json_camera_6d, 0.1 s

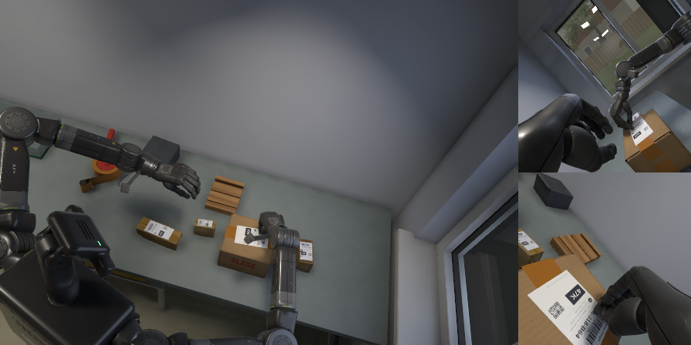R 11 205 1467, -19 49 85, -13 -87 48, 0, tips 12 50 120, 21 47 124, 2 50 124, -13 51 121, -28 53 110. L -219 72 1349, 48 62 63, -85 14 51, 14, tips 15 -33 124, 21 -61 126, 4 -61 126, -13 -62 121, -27 -63 109. Base. Camera 1387, 16 -61 -77
{"right": {"position": [0.011, 0.205, 1.467], "rotation": [-0.974, 0.021, -0.227, -0.129, -0.870, 0.476], "gripper": 0.000, "thumb": [0.012, 0.050, 0.120], "index": [0.021, 0.047, 0.124], "middle": [0.002, 0.050, 0.124], "ring": [-0.013, 0.051, 0.121], "little": [-0.028, 0.053, 0.110]}, "left": {"position": [-0.219, 0.072, 1.349], "rotation": [-0.224, 0.773, -0.593, -0.851, 0.141, 0.506], "gripper": 0.014, "thumb": [0.015, -0.033, 0.124], "index": [0.021, -0.061, 0.126], "middle": [0.004, -0.061, 0.126], "ring": [-0.013, -0.062, 0.121], "little": [-0.027, -0.063, 0.109]}, "base": [0.000, 0.000, 0.000]}

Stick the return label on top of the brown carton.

{"right": {"position": [0.019, 0.223, 1.458], "rotation": [-0.974, 0.019, -0.225, -0.128, -0.868, 0.481], "gripper": 0.000, "thumb": [0.016, 0.065, 0.112], "index": [0.020, 0.037, 0.120], "middle": [0.004, 0.044, 0.122], "ring": [-0.012, 0.051, 0.121], "little": [-0.028, 0.053, 0.110]}, "left": {"position": [-0.219, 0.072, 1.349], "rotation": [-0.224, 0.774, -0.593, -0.851, 0.140, 0.505], "gripper": 0.013, "thumb": [0.015, -0.032, 0.125], "index": [0.021, -0.061, 0.126], "middle": [0.004, -0.061, 0.125], "ring": [-0.013, -0.062, 0.121], "little": [-0.027, -0.063, 0.109]}, "base": [0.000, 0.000, 0.000]}
